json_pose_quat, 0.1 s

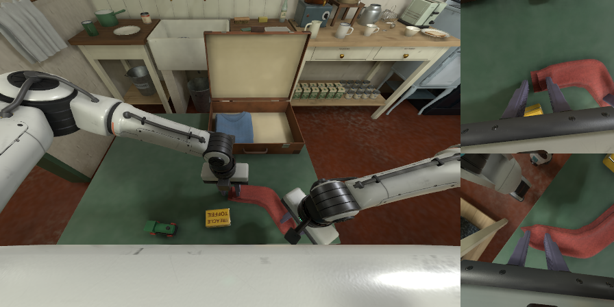R 235 -190 18, 0 0 -100, 87 49 1, 32. L 347 -2 26, 0 -11 -99, -8 -99 11, 40. Base. Head 0 55. Camera 142 0 560, 57 0 -82, 0 -100 0
{"right": {"position": [0.235, -0.190, 0.018], "rotation": [0.001, 0.503, 0.865, 0.002], "gripper": 0.032}, "left": {"position": [0.347, -0.002, 0.026], "rotation": [0.055, 0.998, -0.042, 0.001], "gripper": 0.040}, "base": [0.000, 0.000, 0.000], "head": [0.000, 0.960]}

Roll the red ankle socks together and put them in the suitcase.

{"right": {"position": [0.236, -0.191, 0.035]}, "left": {"position": [0.347, -0.002, 0.025], "rotation": [0.053, 0.998, -0.043, 0.001]}}
